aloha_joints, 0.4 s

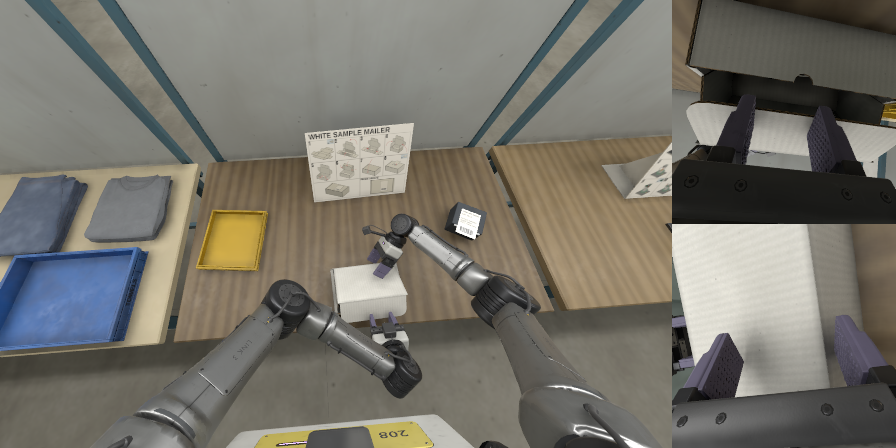R joints 32 29 -57 68 96 -90 125, 395 -158 112, -60 55 -59, 72 3 -70, 85. L joints 41 -15 -124 90 6 -106 126, 220 -148 130, 71 3 -71, -4 100 0, 50. Torso joints 587. Base. Head -4 66. Camera 219 -4 893, 41 -3 -91, -7 -100 0
[0.714, -0.254, -2.170, 1.567, 0.104, -1.843, 2.203, 0.53, 0.552, 0.506, -0.998, 1.186, 1.679, -1.574, 2.180, 0.90, 0.587, 0.000, 0.000, 0.000, -0.071, 1.152]

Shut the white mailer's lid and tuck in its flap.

[0.690, -0.177, -2.038, 1.559, 0.145, -1.716, 2.080, 0.53, 0.550, 0.505, -0.998, 1.185, 1.684, -1.579, 2.183, 0.90, 0.587, 0.000, 0.000, 0.000, -0.070, 1.152]
